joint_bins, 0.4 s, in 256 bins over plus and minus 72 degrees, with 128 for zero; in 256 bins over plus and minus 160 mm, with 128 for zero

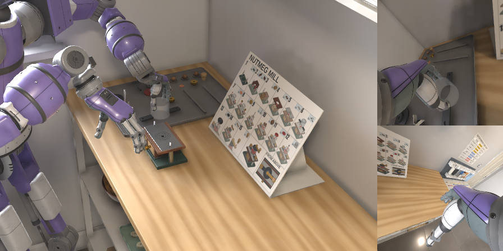R joints 89 50 -61 124 -122 96 -116, 457 -154 315, 0 0 -100, 100 0 0, 96, tips 15 -12 123, 21 106 124, 4 106 125, -13 107 122. L joints 18 78 -38 122 31 -92 129, 299 440 62, 0 0 -100, -13 -99 0, 60, tips 16 -9 124, 24 -83 125, 6 -84 125, -10 -42 56. Torso joints 516. Base. Camera 1050 -1220 1120, -31 79 -54, 93 36 0

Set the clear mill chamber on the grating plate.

128 128 128 128 128 128 128 255 128 128 128 128 128 128 128 128 128 128 128 128 129 133 131 133 134 126 128 119 128 128 128 128 128 128 128 128 128 128 128 128 128 128 128 128
